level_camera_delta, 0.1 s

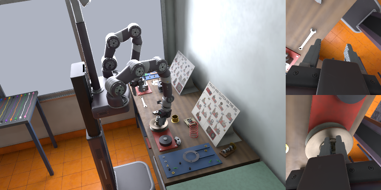R 14 1108 1360, -29 96 -6, -71 -26 -65, 15. L -150 969 1602, 1 100 0, -74 0 -68, 57. Base. Camera 1188, -6 53 85, 99 11 0

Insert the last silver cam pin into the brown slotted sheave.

R498500502502501502500 L500500500500500500500 B500500500
